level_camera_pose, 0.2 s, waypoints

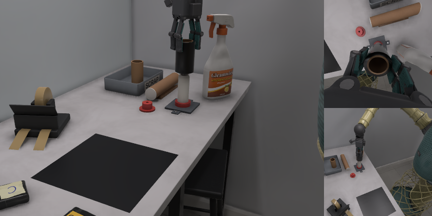R 80 224 1060, 0 100 -1, 83 0 55, 60. Base. Camera 440, 1 39 92, 100 -2 0
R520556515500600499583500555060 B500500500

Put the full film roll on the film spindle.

R520560515500600499583500555058
